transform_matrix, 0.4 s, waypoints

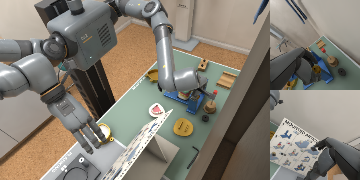R 469 -380 309, -1 0 -100, 98 -17 -1, 96, tips 17 -13 122, 29 106 123, 6 107 125, -18 107 121. L 645 36 141, -3 3 -100, 3 -100 -3, 32, tips 17 -23 123, 26 -71 124, 6 -71 125, -13 -40 66. Base. Camera 789 -471 766, -47 47 -75, 80 59 -14
right matrix: 0.175 0.985 -0.007 0.469 0.985 -0.174 0.002 -0.380 0.001 -0.008 -1.000 0.309; gripper: 0.096; thumb: 0.017 -0.013 0.122; index: 0.029 0.106 0.123; middle: 0.006 0.107 0.125; ring: -0.018 0.107 0.121
left matrix: 0.999 0.028 -0.029 0.645 0.029 -0.999 0.030 0.036 -0.028 -0.031 -0.999 0.141; gripper: 0.032; thumb: 0.017 -0.023 0.123; index: 0.026 -0.071 0.124; middle: 0.006 -0.071 0.125; ring: -0.013 -0.040 0.066
base: 0.000 0.000 0.000

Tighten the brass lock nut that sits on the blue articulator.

right matrix: 0.174 0.985 -0.005 0.469 0.985 -0.174 0.003 -0.379 0.002 -0.006 -1.000 0.309
left matrix: 0.985 0.167 -0.038 0.644 0.168 -0.985 0.034 0.038 -0.032 -0.039 -0.999 0.141; index: 0.025 -0.071 0.124; ring: -0.013 -0.040 0.067
